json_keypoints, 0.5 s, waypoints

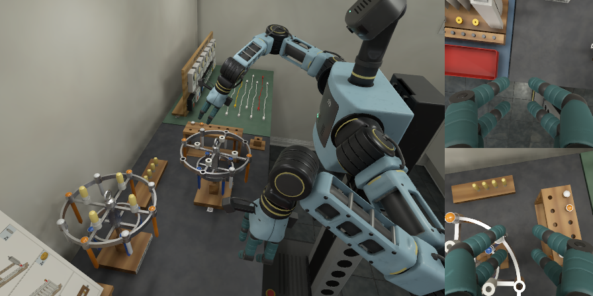R 516 -132 297, 41 -5 -91, -15 -99 -1, 33, tips 19 -24 131, 19 25 131, -19 25 131, -19 -25 131. L 300 440 351, 20 1 -98, 10 -100 1, 23, tips 18 19 131, 19 -19 131, -19 -19 131, -19 20 131. Base. Camera 328 766 854, 10 -78 -61, -99 -17 4
{"right": {"points": [466.6, -125.5, 406.0, 519.7, -105.9, 296.9, 511.8, -157.9, 296.4], "thumb": [18.6, -24.2, 131.3], "index": [18.6, 24.6, 130.7], "middle": [-18.6, 24.8, 131.5], "ring": [-18.6, -24.5, 130.8]}, "left": {"points": [276.0, 438.8, 468.6, 301.8, 418.7, 351.2, 297.7, 461.1, 350.8], "thumb": [18.3, 19.4, 130.8], "index": [18.6, -19.4, 130.5], "middle": [-18.6, -19.3, 130.6], "ring": [-18.6, 19.6, 130.7]}, "base": [0.0, 0.0, 0.000]}

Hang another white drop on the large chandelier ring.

{"right": {"points": [581.9, -278.9, 309.8, 637.5, -266.2, 201.0, 623.6, -317.0, 200.7], "thumb": [18.6, -24.1, 131.5], "index": [18.6, 24.2, 130.9], "middle": [-18.6, 25.5, 130.7], "ring": [-18.6, -24.6, 130.8]}, "left": {"points": [276.1, 438.2, 469.0, 301.9, 418.0, 351.6, 297.7, 460.9, 351.2], "thumb": [18.2, 19.6, 130.8], "index": [18.6, -19.3, 130.6], "middle": [-18.6, -19.6, 130.3], "ring": [-18.6, 19.7, 130.6]}}
